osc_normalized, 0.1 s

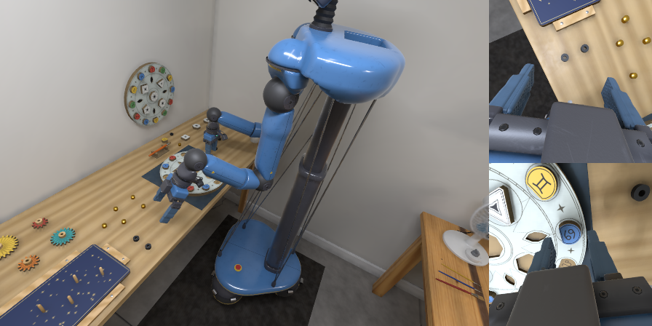R 419 -73 64, 0 0 -100, -17 -99 0, 45. L 356 487 187, 36 38 -85, 72 -70 0, 94. Base. Camera -11 982 880, 17 -78 -61, -94 -32 15

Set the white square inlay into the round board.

[0.000, 0.000, 0.034, 0.000, 0.000, 0.000, 0.03, 0.000, 0.000, 0.000, 0.000, 0.000, 0.000, -1.00, 0.000, 0.000, 0.000]
